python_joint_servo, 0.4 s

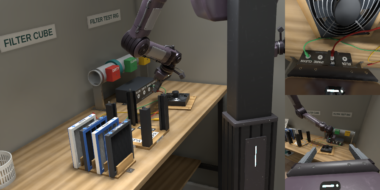R joints 12 79 -80 101 25 54 -145, 325 -210 1045, 33 94 -7, 93 -32 17, 110. L joints 15 28 -53 82 5 -75 97, 479 218 860, 32 39 -86, -77 64 0, 11. Torso joints 930. Base. Camera -1189 544 1425, 93 -14 -33, -18 -98 -8
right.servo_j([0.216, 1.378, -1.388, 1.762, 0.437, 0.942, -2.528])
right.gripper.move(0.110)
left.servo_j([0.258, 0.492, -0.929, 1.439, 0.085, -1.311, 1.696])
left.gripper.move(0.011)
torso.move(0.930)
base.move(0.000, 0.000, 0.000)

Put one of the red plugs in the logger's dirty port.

right.servo_j([0.216, 1.378, -1.388, 1.761, 0.438, 0.944, -2.527])
left.servo_j([0.266, 0.468, -0.895, 1.348, 0.069, -1.242, 1.683])
left.gripper.move(0.000)
